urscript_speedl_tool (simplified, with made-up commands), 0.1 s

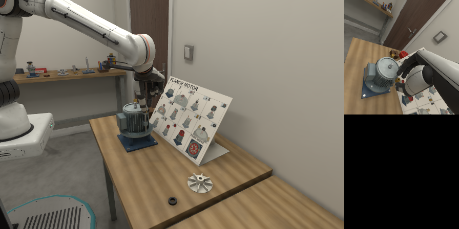R -105 309 776, 2 99 11, 8 -11 99, 25, tips 21 43 177, 34 89 178, 9 90 178, -14 57 94, -30 55 85. Base. Camera 512, 1 41 91, 100 -3 0

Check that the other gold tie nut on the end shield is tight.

speedl(in_tool([-0.001, -0.005, 0.028, 0.00, 0.00, 0.00]), a=5)
rq_move(209)
set_thumb([0.000, 0.000, 0.000])
set_index([0.000, 0.000, 0.000])
set_middle([0.000, 0.000, 0.000])
set_ring([0.000, 0.000, 0.000])
set_little([0.000, 0.000, 0.000])
set_base([0.000, 0.000, 0.00])
